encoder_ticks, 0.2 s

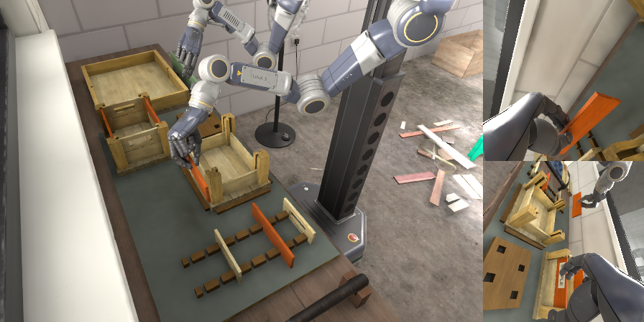R joints 53 26 -18 104 50 -103 -84, 455 -350 1027, 36 -19 -91, 46 89 0, 61, tips 15 9 124, 24 84 126, 6 84 125, -10 40 66, -22 39 60. L joints -38 46 25 68 -49 -76 2, 625 100 1010, 2 45 -89, -100 1 -2, 3, tips 15 -35 124, 23 -53 126, 6 -54 125, -9 -40 57, -21 -41 52. Torso joints 678. Base. Camera 783 668 1550, -34 -65 -68, -88 48 -1
2651,2348,1848,3229,2612,871,1096,61,15,9,124,24,84,126,6,84,125,-10,40,66,-22,39,60,1618,2574,2333,2825,1491,1185,2070,3,15,-35,124,23,-53,126,6,-54,125,-9,-40,57,-21,-41,52,678,0,0,2048

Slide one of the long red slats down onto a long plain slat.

2651,2347,1848,3229,2612,872,1096,60,15,9,124,24,85,126,6,84,125,-10,40,66,-21,39,60,1556,2571,2318,2826,1467,1149,2127,0,17,-50,119,21,-44,122,6,-48,122,-10,-41,56,-21,-41,51,678,0,0,2048
